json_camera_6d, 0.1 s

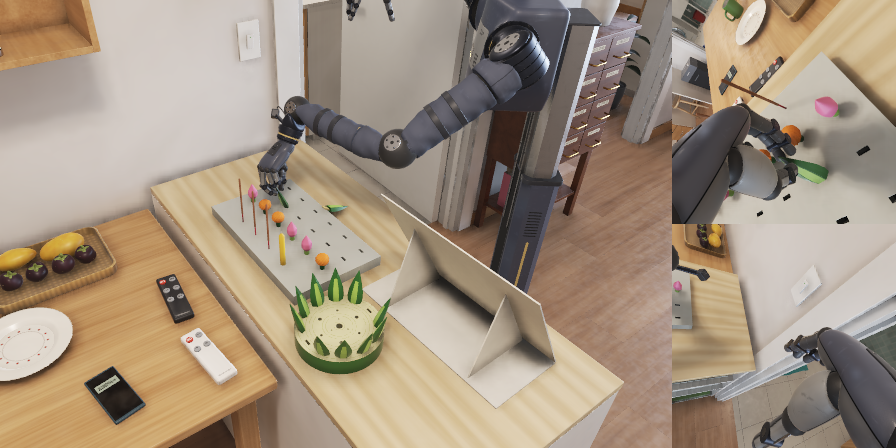R 101 -596 1633, -1 80 60, -100 -5 4, 96, tips 15 -12 123, 21 106 124, 4 106 125, -13 107 122, -28 104 102. L -161 -98 1563, 17 83 53, 81 -42 41, 8, tips 16 -37 123, 23 -60 125, 6 -61 124, -10 -40 65, -21 -39 58. Base. Camera 959, 2 -80 -60
{"right": {"position": [0.101, -0.596, 1.633], "rotation": [-0.060, 0.599, -0.798, -0.998, -0.048, 0.039], "gripper": 0.096, "thumb": [0.015, -0.012, 0.123], "index": [0.021, 0.106, 0.124], "middle": [0.004, 0.106, 0.125], "ring": [-0.013, 0.107, 0.122], "little": [-0.028, 0.104, 0.102]}, "left": {"position": [-0.161, -0.098, 1.563], "rotation": [-0.568, -0.356, 0.742, 0.806, -0.424, 0.414], "gripper": 0.008, "thumb": [0.016, -0.037, 0.123], "index": [0.023, -0.060, 0.125], "middle": [0.006, -0.061, 0.124], "ring": [-0.010, -0.040, 0.065], "little": [-0.021, -0.039, 0.058]}, "base": [0.000, 0.000, 0.000]}

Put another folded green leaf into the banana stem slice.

{"right": {"position": [0.101, -0.596, 1.632], "rotation": [-0.060, 0.599, -0.798, -0.998, -0.048, 0.039], "gripper": 0.096, "thumb": [0.015, -0.012, 0.123], "index": [0.021, 0.106, 0.124], "middle": [0.004, 0.106, 0.125], "ring": [-0.013, 0.107, 0.122], "little": [-0.028, 0.104, 0.102]}, "left": {"position": [-0.156, -0.088, 1.576], "rotation": [-0.569, -0.357, 0.741, 0.806, -0.424, 0.414], "gripper": 0.007, "thumb": [0.016, -0.041, 0.122], "index": [0.023, -0.058, 0.124], "middle": [0.006, -0.058, 0.123], "ring": [-0.010, -0.040, 0.064], "little": [-0.021, -0.040, 0.058]}, "base": [0.000, 0.000, 0.000]}
